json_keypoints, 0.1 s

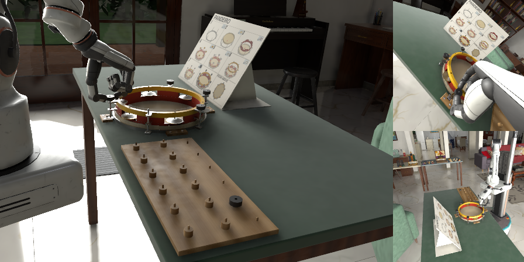R 468 309 55, 0 0 -100, 100 -2 0, 9, tips 24 43 155, 25 86 156, 9 62 99, -14 57 88, -30 57 80. Base. Camera -70 -664 426, 62 69 -38, 76 -65 6
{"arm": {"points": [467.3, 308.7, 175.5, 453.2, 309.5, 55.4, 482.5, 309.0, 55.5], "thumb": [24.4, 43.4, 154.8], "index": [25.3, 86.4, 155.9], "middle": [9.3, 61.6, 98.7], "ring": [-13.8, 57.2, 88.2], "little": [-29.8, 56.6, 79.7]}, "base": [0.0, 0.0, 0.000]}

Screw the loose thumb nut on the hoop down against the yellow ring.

{"arm": {"points": [466.6, 309.9, 175.4, 457.6, 314.3, 55.4, 475.6, 305.4, 55.4], "thumb": [25.3, 51.3, 151.9], "index": [26.1, 83.0, 154.9], "middle": [9.3, 61.5, 94.7], "ring": [-13.8, 58.2, 84.2], "little": [-29.3, 57.6, 76.7]}, "base": [0.0, 0.1, 0.000]}
